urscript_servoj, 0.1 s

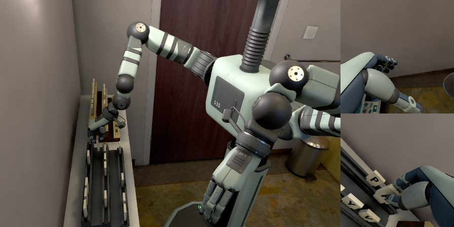R joints 120 36 36 111 48 27 -2, 525 -263 151, 0 0 -100, 94 -35 0, 3, tips 12 31 105, 19 47 105, 6 47 106, -8 34 49. L joints 164 54 46 111 80 -9 -27, 461 342 433, 0 0 -100, -96 -29 0, 81, tips 13 10 103, 18 -89 104, 3 -89 105, -11 -90 102. Torso joints 801. Base. Camera 767 573 862, -48 -68 -55, -85 52 10
servoj([2.0866, 0.6221, 0.6269, 1.9369, 0.8342, 0.4665, -0.0415]) # right
rq_move(244) # right
set_thumb([0.012, 0.031, 0.105]) # right
set_index([0.019, 0.047, 0.105]) # right
set_middle([0.006, 0.047, 0.106]) # right
set_ring([-0.008, 0.034, 0.049]) # right
servoj([2.8612, 0.9485, 0.8063, 1.9358, 1.3893, -0.1616, -0.4758]) # left
rq_move(0) # left
set_thumb([0.013, 0.010, 0.103]) # left
set_index([0.018, -0.089, 0.104]) # left
set_middle([0.003, -0.089, 0.105]) # left
set_ring([-0.011, -0.090, 0.102]) # left
set_torso([0.801])
set_base([0.000, 0.000, 0.0000])

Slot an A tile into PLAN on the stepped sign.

servoj([2.1655, 0.8264, 0.5456, 2.0548, 0.7879, 0.5428, -0.1963]) # right
rq_move(255) # right
set_thumb([0.014, 0.043, 0.101]) # right
set_index([0.019, 0.041, 0.103]) # right
set_middle([0.005, 0.041, 0.104]) # right
servoj([2.8611, 0.9491, 0.8062, 1.9386, 1.3892, -0.1599, -0.4736]) # left
set_base([0.000, 0.000, 0.0002])
